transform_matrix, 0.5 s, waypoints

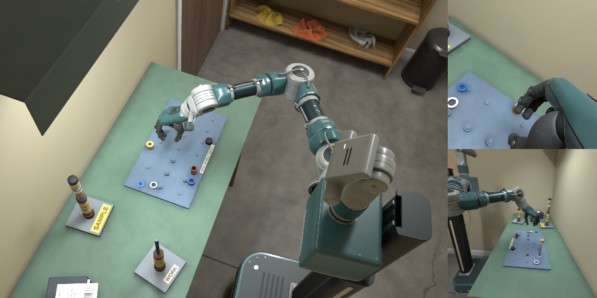R 567 -265 146, -3 15 -99, 100 -2 -4, 28, tips 15 25 124, 24 69 125, 6 68 125, -10 40 66, -21 39 60. Camera 335 460 1332, 3 -52 -85, -97 -22 10
matrix: 0.030 0.999 -0.031 0.567 0.988 -0.025 0.154 -0.265 0.153 -0.035 -0.988 0.146; gripper: 0.028; thumb: 0.015 0.025 0.124; index: 0.024 0.069 0.125; middle: 0.006 0.068 0.125; ring: -0.010 0.040 0.066; little: -0.021 0.039 0.060

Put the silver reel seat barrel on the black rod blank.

matrix: 0.187 0.982 0.000 0.597 0.982 -0.187 0.039 -0.415 0.038 -0.008 -0.999 0.121; thumb: 0.015 0.026 0.124; index: 0.023 0.068 0.125; ring: -0.010 0.041 0.066
